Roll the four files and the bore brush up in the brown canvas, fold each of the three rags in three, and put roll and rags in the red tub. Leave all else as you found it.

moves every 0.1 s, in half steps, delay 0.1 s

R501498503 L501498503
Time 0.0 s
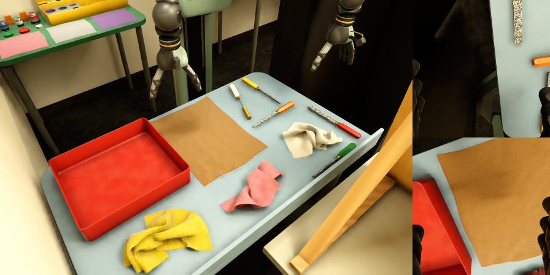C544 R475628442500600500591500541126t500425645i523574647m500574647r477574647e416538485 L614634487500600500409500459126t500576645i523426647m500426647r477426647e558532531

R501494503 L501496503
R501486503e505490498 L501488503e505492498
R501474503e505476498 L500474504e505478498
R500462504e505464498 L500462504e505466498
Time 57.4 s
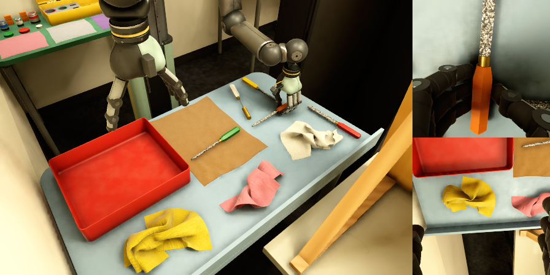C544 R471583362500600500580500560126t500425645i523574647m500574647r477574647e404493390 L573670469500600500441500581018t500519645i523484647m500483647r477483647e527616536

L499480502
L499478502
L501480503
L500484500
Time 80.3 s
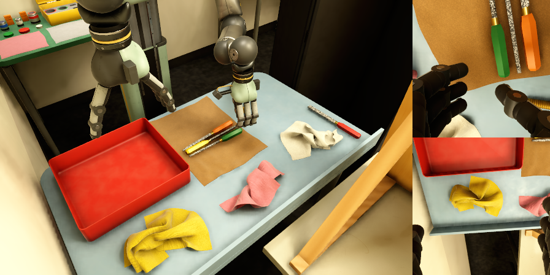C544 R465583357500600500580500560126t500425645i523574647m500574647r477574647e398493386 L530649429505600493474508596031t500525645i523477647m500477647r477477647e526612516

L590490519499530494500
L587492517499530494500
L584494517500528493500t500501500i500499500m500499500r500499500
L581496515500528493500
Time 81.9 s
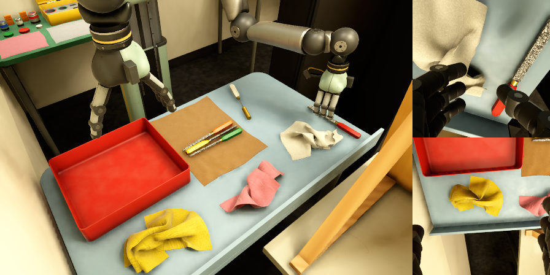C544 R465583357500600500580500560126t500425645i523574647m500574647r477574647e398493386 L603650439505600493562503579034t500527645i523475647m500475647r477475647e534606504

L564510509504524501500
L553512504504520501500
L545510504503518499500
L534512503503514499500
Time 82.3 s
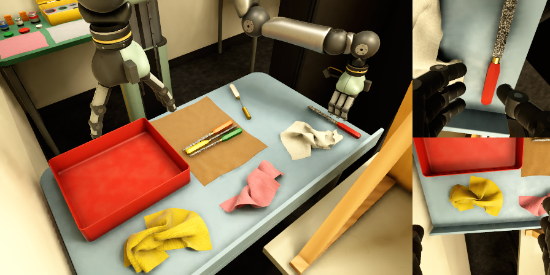C544 R465583357500600500580500560126t500425645i523574647m500574647r477574647e398493386 L617653440504600495575500566034t500527645i523475647m500475647r477475647e544599499

L523512501502508501500
L514516500502502501500
L508518498502500501500
L506520499502500501500
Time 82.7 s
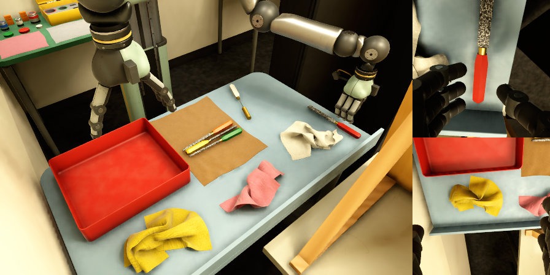C544 R465583357500600500580500560126t500425645i523574647m500574647r477574647e398493386 L623657440503600497580500560034t500527645i523475647m500475647r477475647e549593497

L503522499503500502500
L502518501
L502512501
hold
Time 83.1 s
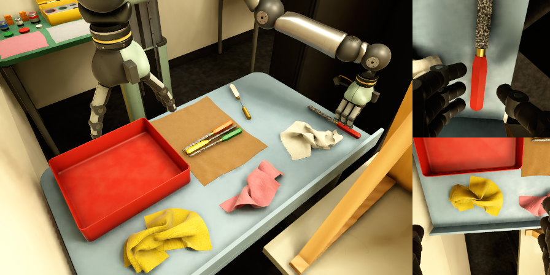C544 R465583357500600500580500560126t500425645i523574647m500574647r477574647e398493386 L624662440501600499580500560034t500527645i523475647m500475647r477475647e552590495

hold
hold
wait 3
L496498502
hold
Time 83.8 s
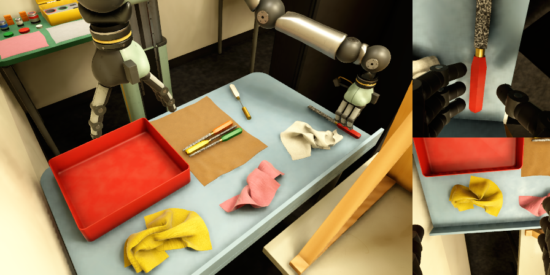C544 R465583357500600500580500560126t500425645i523574647m500574647r477574647e398493386 L624662439501600499580500560034t500527645i523475647m500475647r477475647e553590495

hold
hold
L497506501
L496516499502500501500
L494522498
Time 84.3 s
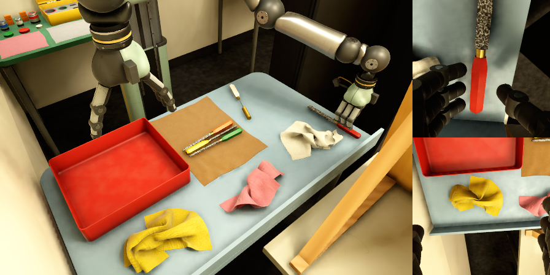C544 R465583357500600500580500560126t500425645i523574647m500574647r477574647e398493386 L624663439501600499580500560034t500527645i523475647m500475647r477475647e552590495

L496524499500502500500
L496520502
L498510503
L499506502
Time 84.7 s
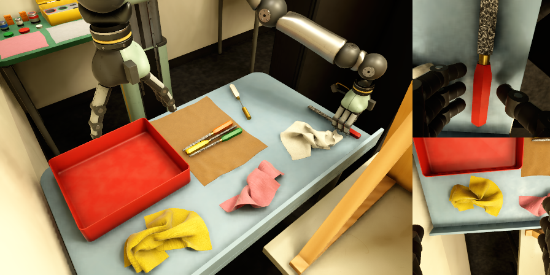C544 R465583357500600500580500560126t500425645i523574647m500574647r477574647e398493386 L624669439501600500580500560034t500527645i523475647m500475647r477475647e554588493

L496506502
L497504501
hold
L498498503
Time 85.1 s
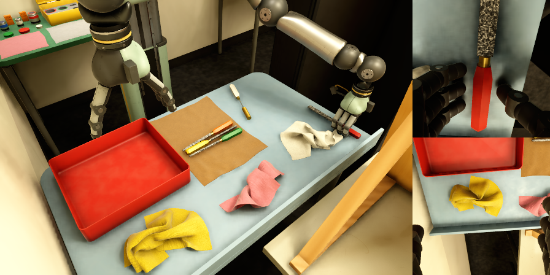C544 R465583357500600500580500560126t500425645i523574647m500574647r477574647e398493386 L624670439501600500580500560034t500527645i523475647m500475647r477475647e554587493

hold
hold
Li500499500
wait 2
Lt500496500i500504500m500504500r500504500
Lt500494500i500505500m500505500r500506500
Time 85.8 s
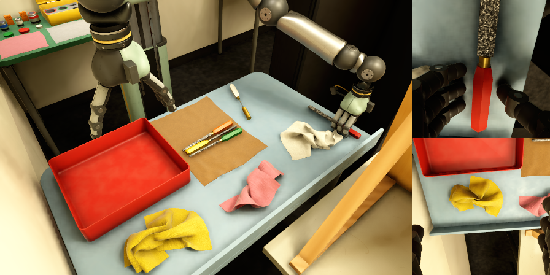C544 R465583357500600500580500560126t500425645i523574647m500574647r477574647e398493386 L624670439501600500580500560034t500526645i523475647m500475647r477475647e554587493

Lm500506500
Lt500494500i500505500m500506500r500506500
Lt500494500i500505500m500505500r500506500
Lt500494500i500505500m500506500r500506500
